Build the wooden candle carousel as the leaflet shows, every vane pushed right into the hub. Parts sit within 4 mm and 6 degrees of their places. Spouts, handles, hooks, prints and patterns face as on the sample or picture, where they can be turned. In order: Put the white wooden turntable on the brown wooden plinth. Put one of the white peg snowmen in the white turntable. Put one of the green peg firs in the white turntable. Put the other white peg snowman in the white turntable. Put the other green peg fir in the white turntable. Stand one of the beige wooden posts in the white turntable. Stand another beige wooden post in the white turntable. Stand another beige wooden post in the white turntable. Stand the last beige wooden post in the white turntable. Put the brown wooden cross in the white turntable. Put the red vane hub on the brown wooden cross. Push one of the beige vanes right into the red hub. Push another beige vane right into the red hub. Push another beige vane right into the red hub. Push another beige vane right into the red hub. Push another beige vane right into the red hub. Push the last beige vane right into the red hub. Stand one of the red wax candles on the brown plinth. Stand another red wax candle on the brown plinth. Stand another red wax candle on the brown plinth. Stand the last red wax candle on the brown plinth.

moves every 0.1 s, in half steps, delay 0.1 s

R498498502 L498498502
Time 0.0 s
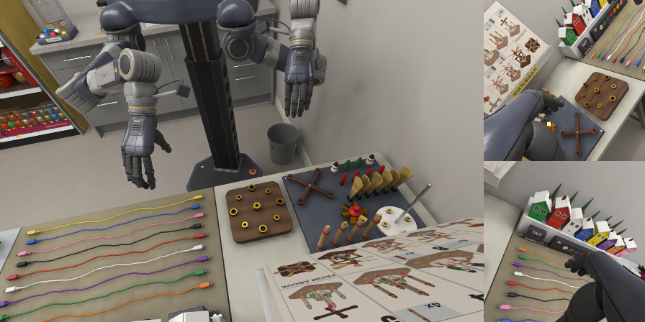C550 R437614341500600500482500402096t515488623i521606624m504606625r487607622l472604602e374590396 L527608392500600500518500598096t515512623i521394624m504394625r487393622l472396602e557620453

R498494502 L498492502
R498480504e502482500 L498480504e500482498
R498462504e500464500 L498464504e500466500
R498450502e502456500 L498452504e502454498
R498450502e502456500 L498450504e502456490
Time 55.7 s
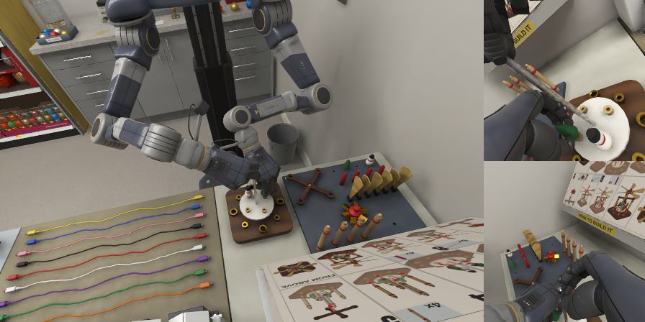C550 R496622343540577550578500438000t514539624i524554625m506555626r490543556l478542551e394611375 L504660350509599493446511583012t514466624i524439626m506439625r490457556l478458551e551625416

Lt504483494i498511496m500508497
Rt501509497 L500506502502500500500t504479492i498513495m500509496
L500510502m500510496
L500514502502500500500
L500518500502500500500i497512496
L498518500
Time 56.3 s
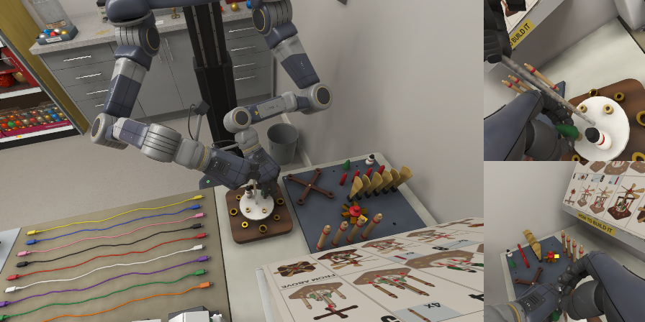C550 R496623343540577550578500438001t514539624i524554625m506555626r490543556l478542551e394611375 L504661350509599493446511583012t513466624i525440625m506439625r490457556l478458551e551625416

L498516502502500502500
Rt501510497i498495498
R498498498t501512496i498494498m500492496 L498516502504500500500
Rt501513495i498493497m500491496
hold
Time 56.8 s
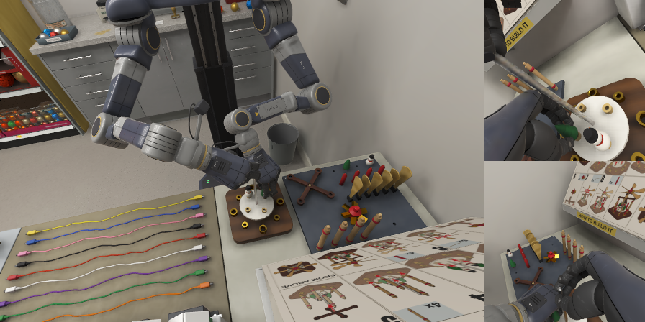C550 R496622343540577550578500438001t514539624i524555626m506555626r490543556l478542551e394611375 L504661350509599494446510583012t513466624i524440625m506439625r490457556l478458551e551626416

Rm499491496 Lt503483494i498508497m500507497
L500508502t501494498i499503499m500503499e504496500
L500502502t500501500i500499500m500499500e506494498
L500500502t500502500i500498500m500498500
Rt501509497i499496499m499494497 Lt500503500i500497500m500496500
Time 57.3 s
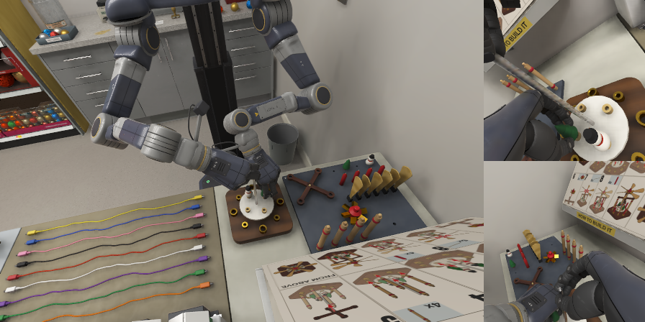C550 R496623343540577550578500438000t514539624i524554625m507554626r490543556l478542551e394611375 L504661349509599495446509583015t512468624i524438625m506438625r490457556l478458551e551625415

Lt500504500i500496500m500496500
Lt502506500i500495500m500496500r500502503l501502502
Ll501503503
Lr500502507l501502506
Lt501501500r500500505l500501505
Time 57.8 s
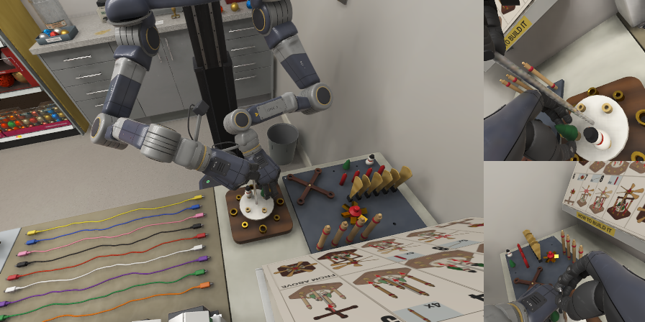C550 R496622343540577550578500438001t514539624i524554625m506554626r490543556l478542551e394611375 L504662350509599495446509583027t514474624i524432625m506433625r490459560l479461554e551625416

Lr500500503
Lr500500502l500500502
Lr500500502l500500502e513482484
Lr500500502e523462469
Lr500500502e525452463
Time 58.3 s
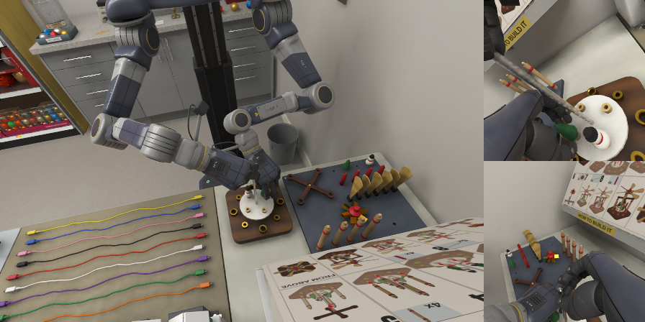C550 R496622343540577550578500438001t514539624i524554625m506554626r490543556l478542551e394611375 L504662350509599495446509583027t514474624i524432625m506433625r490459565l478461559e554621412

Lr500501501e521448463
Lr500501501e517448463
hold
Le504486490
hold
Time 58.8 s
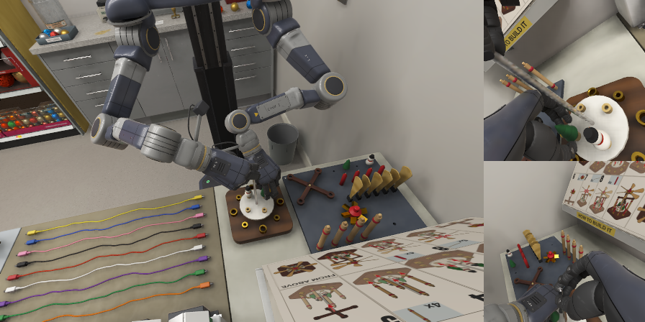C550 R496622343540577550578500438001t514539624i524554625m506554626r490543556l478542551e394611375 L504662350509599495446509583027t514474624i524432625m506433625r490460566l478461559e557611406

hold
Rt501508498m500495498 L500488502m500499500
Rt501503499i500499499m500498499 L502476502
Rt500499500i500501500m500501500 L506464504
Rt500498500i500502500m500502500 L516456509
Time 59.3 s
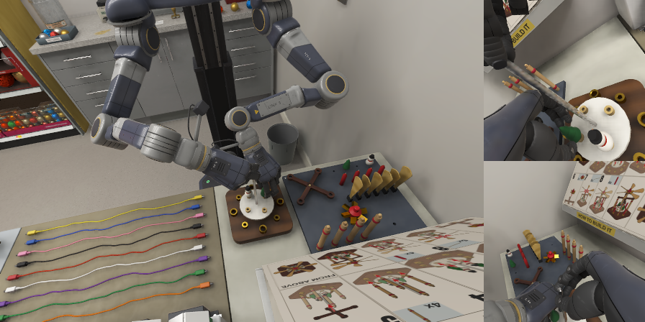C550 R496622343540577550578500438003t514537624i524555625m506555626r490543556l478542551e394611375 L505657350509599495446509583028t514474624i524432625m506432625r490460566l478461559e558610405

R500498504500504500500t500497500i500503500m500503500 L543456519500494500500e535484517
R500500504500510500500t500496500i500504500m500504500 L569460528500488500500e549484532
R498500504500518500500t501495500i500507500m500507500r500499504l500499503 L587468533500482500500e556488548
R498500504500526500500i500505500 L593474537502478500500e554492556
R496500506500530500500r500498507l501498506 L595478537502474498500e550494558
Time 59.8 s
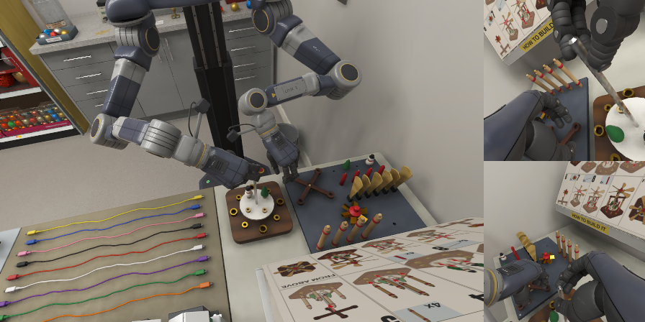C550 R496622343546576545570500428015t514532624i524562625m506562626r490542559l478541553e392613378 L524647357509600497436509576028t514474624i524432625m506432625r490460566l478461559e571606415

R496500506500534500500m500501500l500499504 L595482537500472498500e542494559
R496498506500536500500r500501503l500500502 L593486535500468498500e536496557
R498500508500534500500r500500502l500500502 L591490535502466500500e528498555
R498500506500534500500r500500502 L591496535502464500500e522500553
R498500506500536500500 L591498535502464498500e520500553
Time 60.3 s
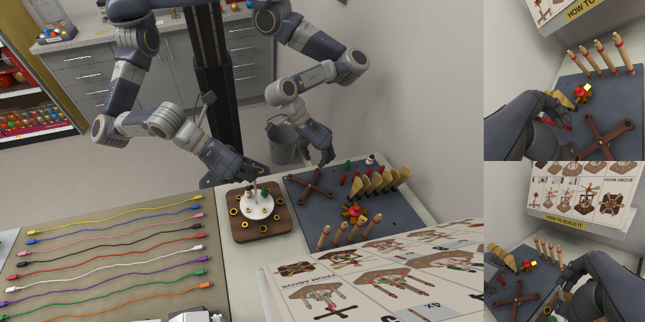C550 R496623343557576530546500411017t515531624i524563625m506563626r490541564l478540557e389616382 L547644365510600500418508556028t514474624i524432625m506432625r490460566l478461559e579605428

R498500506500536500500l501500501 L593500535502466498500e518498555
R498500506500536500500r500499501l501500501 L595502535500468498500e518496557
R500498506500536500500 L595508537500470500500e514496560
R500498506500534500500l500500501 L595514537500472500500e510496558
R500500506500534500500 L595520537500472498500e506498554
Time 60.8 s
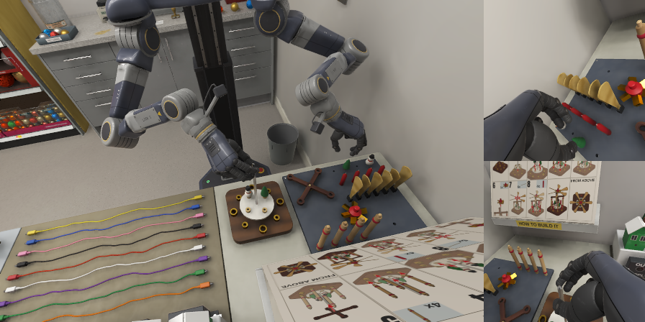C550 R496623344564576507511500401017t515531624i524563625m506563626r490540566l479539559e393622385 L576646376509599504404508526028t514474624i524432625m506432625r490460566l478461559e584605448

R498500506500536502500 L591528537502474498500e502502548
R498500506500536500500 L587536535502478498500e497504544
R500498506500536500500 L583542531500480498500e495506536
R500500506500536500500 L571550528500478500500e493512522
R500498504500534500500 L555554522500478500500e490518508
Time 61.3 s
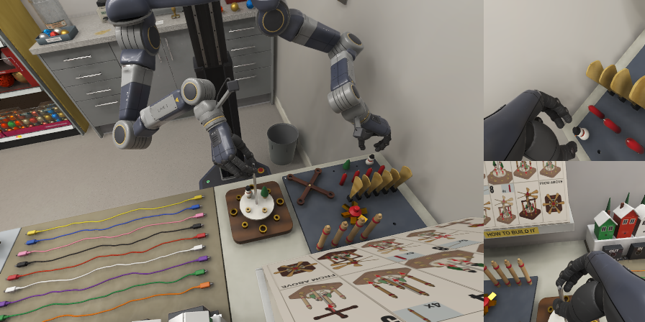C550 R496623344563576487481500402017t515531624i524563625m506563626r490540566l479539560e401624385 L598655384509599507401509507028t514474624i524432625m506432625r490460566l478461559e584605459

R498500504500532500500 L528546513500486498500e492516500
R498498504500528500500 L506532506
R498498504500520500500 L498514500
R498500504500514500500
hold
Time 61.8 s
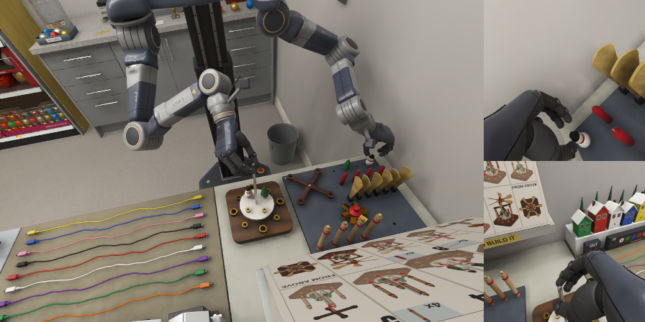C550 R496623344558576472457500410017t515531624i524563625m506563626r490540566l479539560e411624383 L603665386509599508400509498028t514474624i524432625m506432625r490460566l478461559e582609460

hold
L498498502
R498498502
hold
hold
L496498502
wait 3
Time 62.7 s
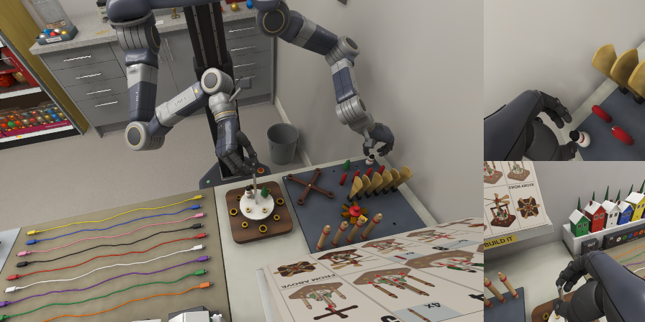C550 R496623344558576471455500411017t515531624i524563625m506563626r490540566l479539560e412624382 L603665386509599508400509498028t514474624i524432625m506432625r490460566l478461559e582609460

R498498500 L496506502500498500500
R500498498 L496514502498498500500
L496524502
L498532504
L498528502
L498520502
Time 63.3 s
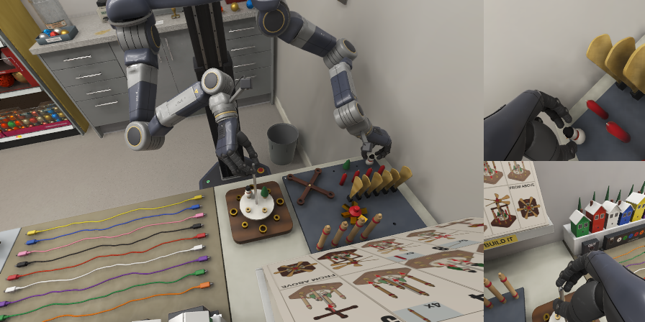C550 R497623344558576471455500411017t515531624i524563625m506563626r490540566l479539560e412624382 L603670386509599507400509497028t514474624i524432625m506432625r490460566l478461559e581611460

hold
hold
L498498502
Rt500505500i500495500m500494500 Lt501496500i499505500m500504500
hold
Rt500505500i500495500m500494500 Li500505500m500504500
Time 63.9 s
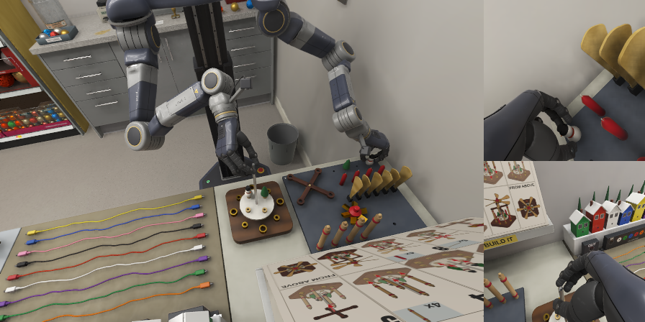C550 R497623344558576471455500411015t515532624i524562625m506562626r490540566l479539560e412624382 L603673387509599507400509497026t515474624i524433625m506432625r490460566l478461559e580613460

Rt500505500i500495500m500494500 Lt500497500i500505500m500504500
Rt500504500i500495500m500494500 Lt500497500i500505500m500504500
Ri500494500m500499499 Li500505500m500504500
Ri499499499m500497498 Lt500497501i500506500m500504501
Rt501509496i499497498m500495497r500500499l500500499 Lt500502500i500501499m500504500
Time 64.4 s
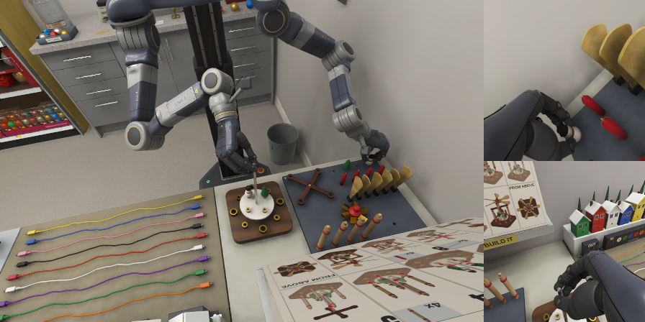C550 R497622344558576471455500411003t515537625i524554626m506555626r490540566l479539560e412624382 L603673387509599507400509497014t515469624i524441626m506439625r490460566l478461559e580613460

Rt501512496i499497498m500494498r500500497l501500497 Li500500499m500505500
Lm500505500
Rt501510497r500500497 Lm500505500
Rr500500497l500500498 Lt500498500m500500499
Rl500500498 Lt500494499i499502500m500502498r500500499l501500499
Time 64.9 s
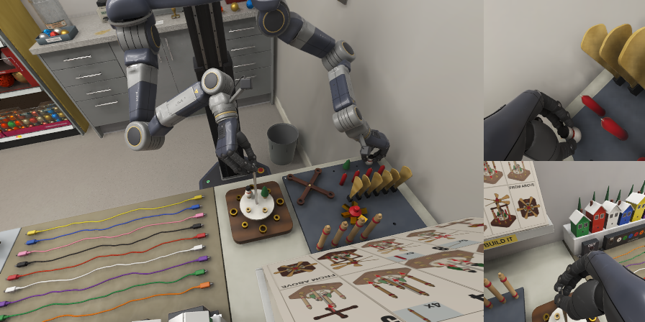C550 R497623344558577471455500411001t515539624i524554625m506555626r490540563l479539557e412624382 L603673387509599507400509497013t515471624i524441625m506445626r490460566l478461559e580613460

Rr500500497l500500498 Lt500493498r500500497l501500497
Rr500500497l500501498 Lt500493499i499503499m500503499
Lt501493498i499504498m500504498r500500497
Rr500501498l500501498 Lt501493498i499505498m500505498r500500497l501499497
hold
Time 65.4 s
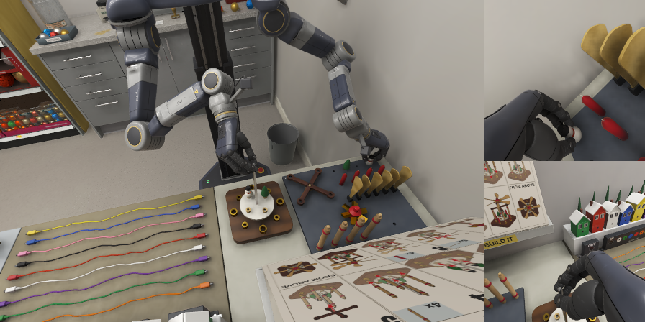C550 R497623344558577471455500411001t515539624i524554625m506555626r490540559l479540554e412624382 L603673387509599507400509497010t515468624i524441625m506445625r490460563l479461557e580613460

Lr500500497
R496498502500498500500m499494497r499501498l500501498 L498492500r500500497l500500498
R496498502500494500500 L496480500m500504498l500500498
R496498500500484500500 L492464496500504500500e510484498
R496498498500474500500r500502499 L482450491500512500500r500499498l500499499e514476498
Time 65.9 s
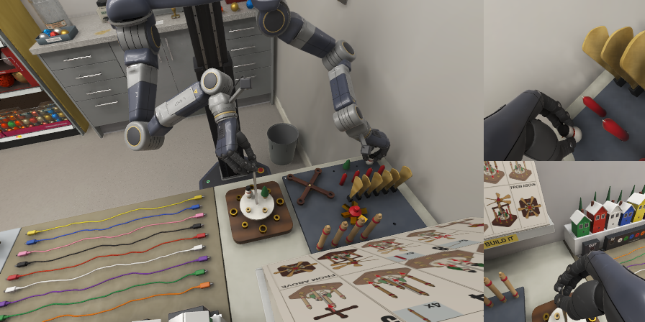C550 R497623344558577472457500410001t515538624i524554625m506555626r490541556l478542551e411624382 L603672387509599507400509497010t515468624i523441625m506446625r490460559l479460553e580612460

R494498498500468498500e456500507 L461446479500520500500e514478492
R494498500500464498500 L435448466500528500500e511484478
R494498498500462500500 L413454459500532500500m500503499r499499499l500499499e509488466
R496498496500462500500 L405460459502536502500e505492460
R496498496500464498500 L401470461502538502500e503494456
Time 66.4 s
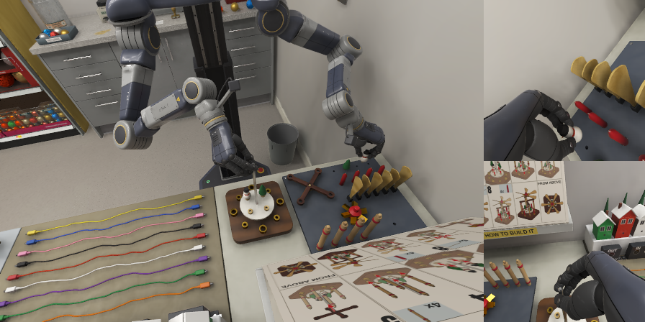C550 R496623344564577493489500401001t515538624i524554625m506554625r490543556l478542551e398623385 L587657378510599505403509521009t515468624i523441625m507446625r490459557l478459551e584607454

R496498498500462498500 L399476465500538500500t500493498r500498499e498496452
R498498498500462500500 L395482467500538500500e496498448
R498500498500462500500 L395486467500538502500e490500442
R498500498500462500500 L395490465500536502500e486502438
R498498498500462500500 L395492465500536500500e482502433
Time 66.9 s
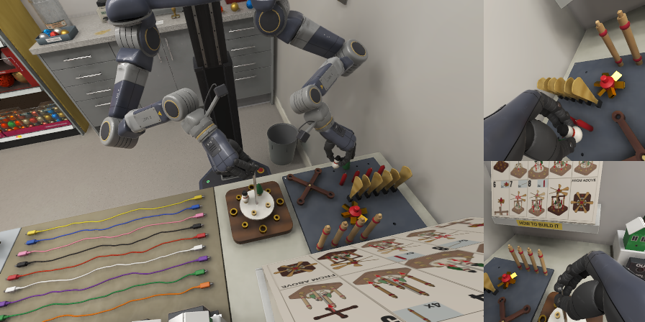C550 R496623344562577516525500403001t515538624i524554625m506554625r490543556l478542551e390619384 L559652368511599503416508554009t515468624i523441625m507446625r490457556l478458551e582606439

R498498498500462500500t500511496 L395494465500536500500e478502431
R500498498500462500500 L397496463500536502500e470502429
R500498498500462500500 L397500461502536502500e466502429
R500498500500462498500t500510497m500495498 L397502461500536502500e460500429
R502500500502464498500 L395504463500534502500e458500433
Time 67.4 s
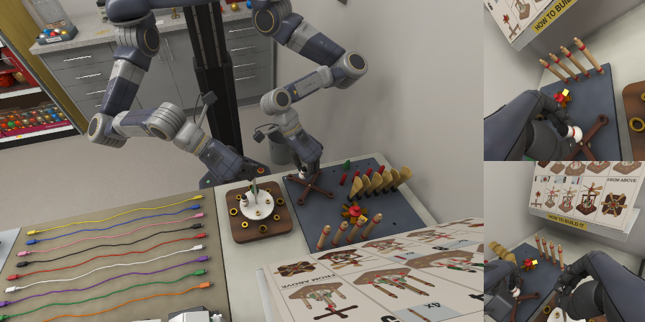C550 R496623343552577536557500418001t515539624i524554625m506555626r490543556l478542551e388612379 L531652357511599500439506579009t515468624i523441625m507446625r490457556l478458551e574607420

R502498500500466500500 L397504463500534500500e454498435
R500498500500470500500 L409508465500534500500e458498447
R500498500500480500500 L429514472500530502500t500491498i499506498e471498465
R502498504500490500500 L455518483500524502500t500490497m499504498
R500498504500496500500 L482516495498514502500t500489497i499507498
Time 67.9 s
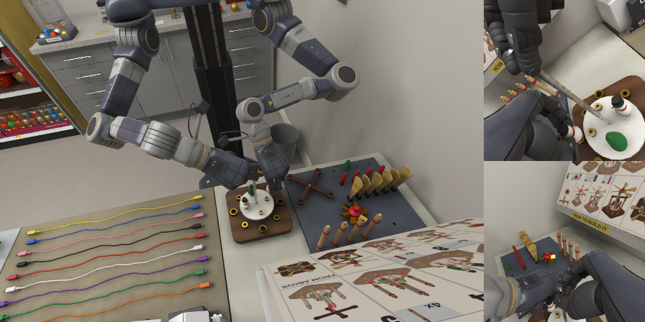C550 R496623343542577549576500435001t515539624i524554625m506555626r490543556l478542551e392610375 L508654348510599498464506593009t515468624i523441625m507446625r490457556l478458551e565606408

L496512502498506500500t500491498i499506498
Lt500494499m500502499
Li499505498
L500500502500500502500t501493498
Lt501491498i499506499m500504499
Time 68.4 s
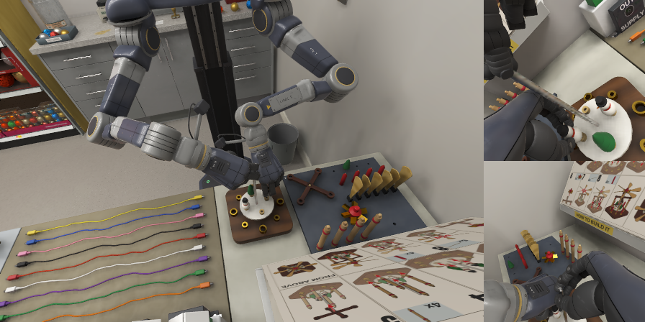C550 R496623343541577549577500436001t515539624i524554625m506555626r490543556l478542551e392609375 L506657347510599497470506595009t514468624i524442625m506446625r490457556l478458551e564607408

L500498502
hold
hold
L502498502
hold
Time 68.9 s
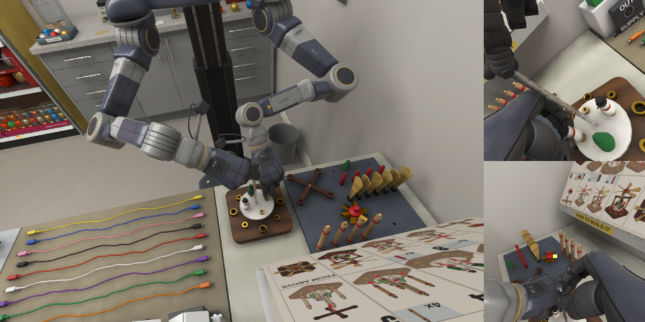C550 R496623343541577549577500436001t515539624i524554625m506555626r490543556l478542551e392609375 L506657347509600497470506595009t514468624i524442626m506447625r490457556l478458551e565607409

hold
hold
L500500502498500496500
L500502500498502494500
L498504500498502494500t502491497i499506497
L498504500496502494500
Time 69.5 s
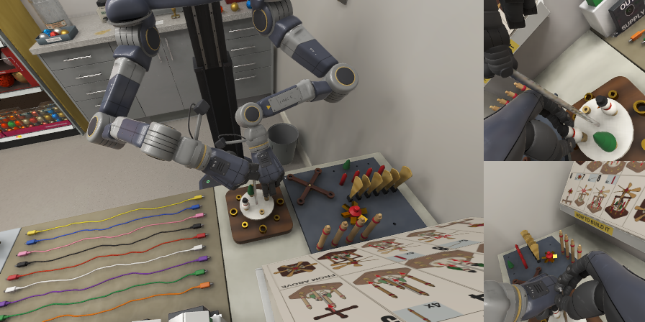C550 R496623343541577549577500436001t515539624i524554625m506555626r490543556l478542551e392609375 L506657347511599496471507595009t514468624i524442626m506447625r490457556l478458551e564607408

L500504502
L500506502
L500506502
L498506502
hold
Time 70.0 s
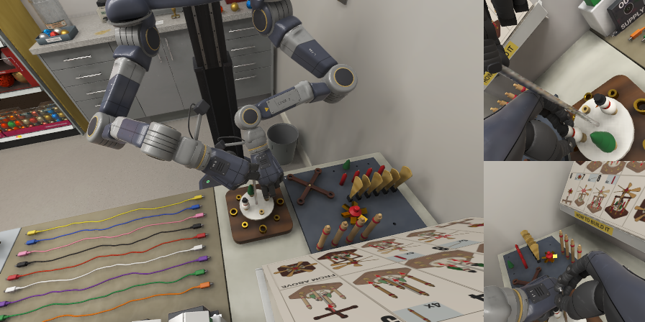C550 R496623343541577549577500436001t515539624i524554625m506555626r490543556l478542551e392609375 L506659347514599494472510595008t515468624i524442625m506447625r490457556l478458551e564607408

L498504504t502490498i498508498m500502499
Lt502488497m500503499
Lt502487496i498509497
Lt503485495i498510496m500505498
L498506502500500498500t503481494i497513495m499506497
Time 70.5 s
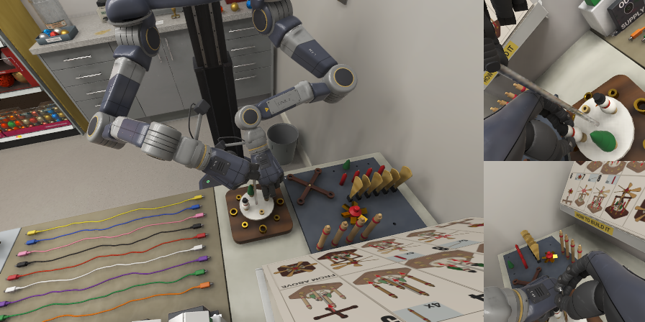C550 R496623343541577549577500436001t515539624i524554625m506555626r490543556l478542551e393609375 L506659347514599494472510595007t515467624i524442626m506448625r490457556l478458551e564607408

L498510502
L496514504500500498500t503481493i497514494m500506497
L498518504500500496500i497515494m500504498
L498518504
L498516504500500498500
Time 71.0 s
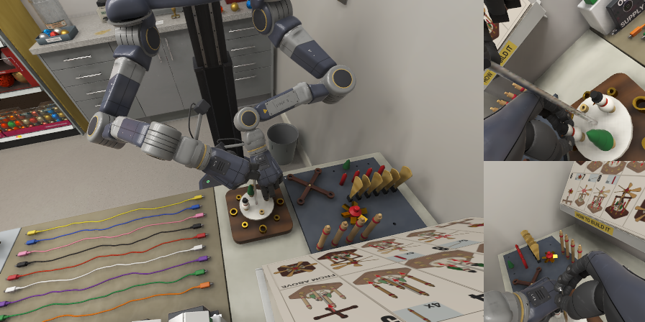C550 R496623343541577549577500436001t515539624i524554625m506555626r490543556l478542551e393609375 L506661347516598493472511595005t514465623i524441625m506450624r490457556l478458551e563608408

Rt500511496i499495498m500493497 L498516502t505482494m500502499
Rt500512496 Li497514495m500502500e498498496
Rt500513495i498494498m500492496 Lt503481493i498512496m500505497
R498498500
L498514502t503485495i498509497m500504498
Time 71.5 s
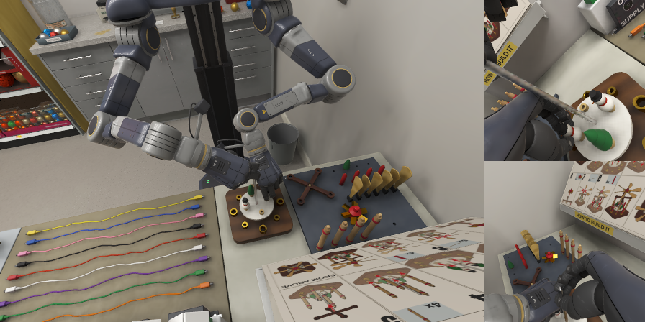C550 R496623343541577549577500436000t515540624i524555625m506555626r490543556l478542551e393609375 L506661347517598492472512595004t514465623i524441625m505451623r490457556l478458551e563607407

Rm499491496 L498508502t501495499i499503499m500501499
L500502502t500501500i499499500m500499500
Rt501511496m499492497 L500500502t500503500i500498500m500498500
Rt501509497i499496498m500494497 Lt500504500i500497500m500496501
Lt501504500i500496500m500495501
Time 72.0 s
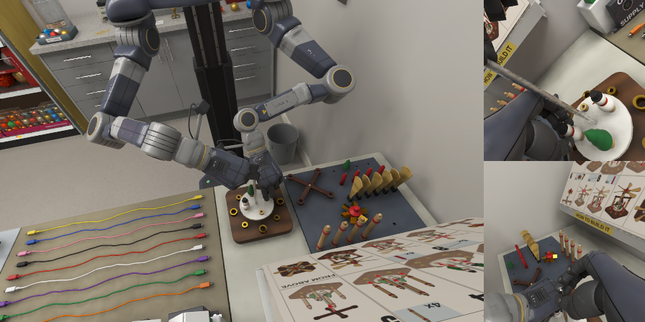C550 R496623343541577549577500436000t515539624i523554625m506555626r490543556l478542551e393609375 L506661347517598493472511595007t513467623i524439626m505450623r490457556l478458551e563607407

Rt500507498i500497499m500496498 L500496502t501505500m500488501r500502502l500501501
Rt500503499i500499500m500498500 L500486502t501508501i499494500m500483501r500501504l500501503
Rt500499500i500501500m499501500 L500476502t501505501m501487501r500503505l500501503
Rt500498500i499502500m499502500 L504464504498496500500t501502501r500501506l501502506
Rt500497500i500503500m500504500 L514454510500494502500r500500504l500501503
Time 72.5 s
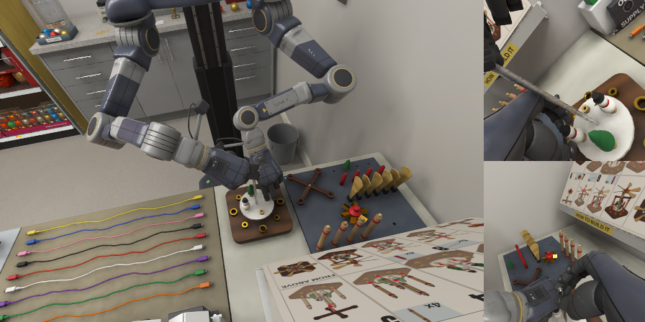C550 R496622343541577549577500436003t515538625i524555625m506555626r490543556l478542551e392609375 L506658347517598493472511595028t514475624i523432626m506433625r490459559l478459553e563607407

R500500502500504500500t500496500i500504500m500505500 L541452521500490504500r500500504l500500503e533482519
R498500504500510500500t500495500i500507500m500506500r500498504l500499504 L567456532500486504500l500500502e549480540
R498500506500520500500i500505500m500504500l500499503 L583464541500484504500r500500502e558486560
R498500506500528500500r500498507l501498506 L590470545498484504500e558488574
R498500506500532500500l500500503 L594480545500484504500r500500501l501500501e555490584
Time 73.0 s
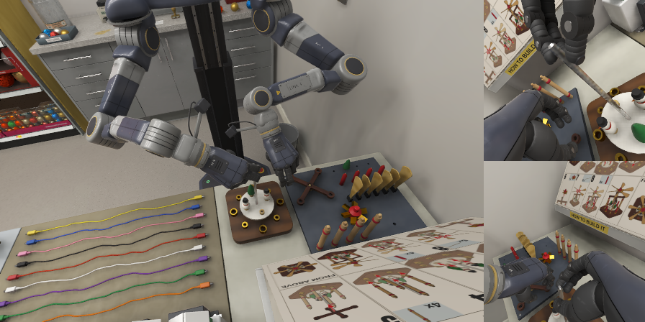C550 R496623343545576546571500430015t514532625i523562625m506562626r490541559l478541553e391610377 L520647353514599494462511592029t515475625i523431626m506432625r490460565l478461558e573603415

R496498506500536500500r500500504l500500503 L594486545500482504500e549490590
R496500506500538500500r500500502l500500502 L594492545500480504500e541490595
R498500506500536500500r500500502 L594496545500480506500e533488601
R498500506500536500500r500500502 L594502545500482506500e525488603
R498500506500536500500l501500501 L594506545498482504500e515488604
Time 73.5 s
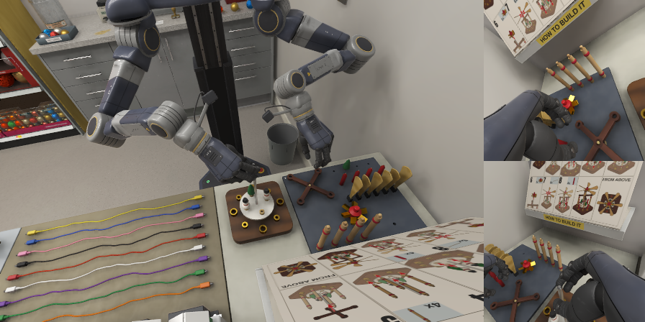C550 R496623343559576527542500409016t515531624i524562625m506563626r490540565l478540558e387615382 L548644366509599496445508583029t515475625i523431626m506432625r490460566l479461559e587599447

R498498506500538500500 L592516545500482504500e505492600
R498498506500538500500 L590526545500482504500e497494594
R498500506500538500500l500499501 L587536543500484504500e491496586
R498500506500536500500 L581544539498486504500e484498575
R500500504500536500500 L565554532498486504500
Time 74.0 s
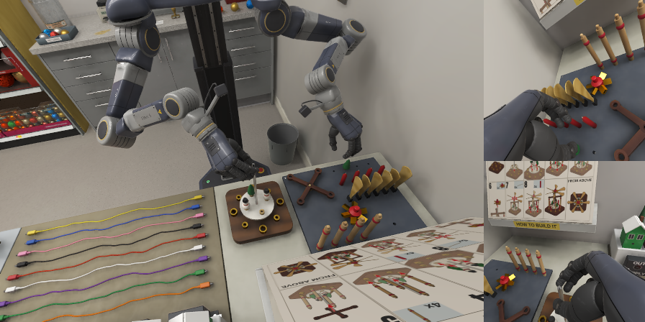C550 R496623344564576505507500400016t515531624i524562625m506563626r490541566l479539559e393621384 L573651378506600497432506573029t515475625i523431626m506432625r490460566l479461559e586598473

R500500504500538500500 L545558523500488502500
R498498506500538500500 L522548513500492502500
R498498506500536500500 L506534506
R500500506500536500500 L498516502
R500500504500536502500
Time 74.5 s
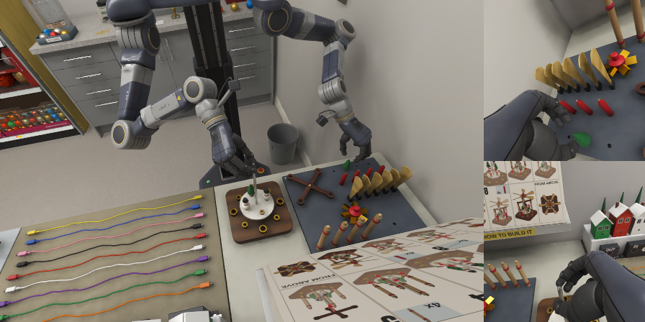C550 R496622344562576483473500404016t515531624i524562625m506563626r490541566l479539560e405623383 L581664382503600497427505568029t515475625i523431626m506432625r490460566l479461559e582602477

R500500504500534502500
R500498504500530500500e542490487
R500498504500522500500 L498498500
R498500504500514500500
R498500502500508500500
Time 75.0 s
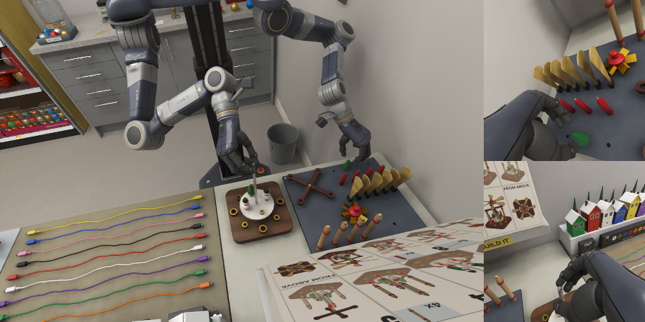C550 R497622344556577468449500414016t515531624i524562625m506563626r490541566l479539560e414621380 L581664382503600497427505568029t515475625i523431626m506432625r490460566l479461559e582602477

hold
hold
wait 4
L496498502
hold
hold
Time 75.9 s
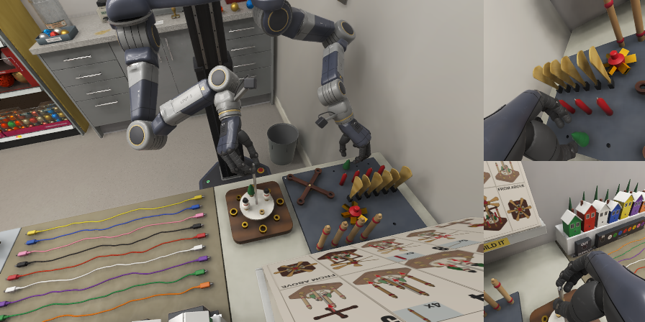C550 R497623344554577466446500416016t515531624i524562625m506563626r490541566l479539560e415621380 L581664382504600497427505568029t515475625i523431626m506432625r490460566l479461559e582602477

hold
L498508502
R498498500 L498520502
L498532502e496512496
L500538502500500498500e494514496
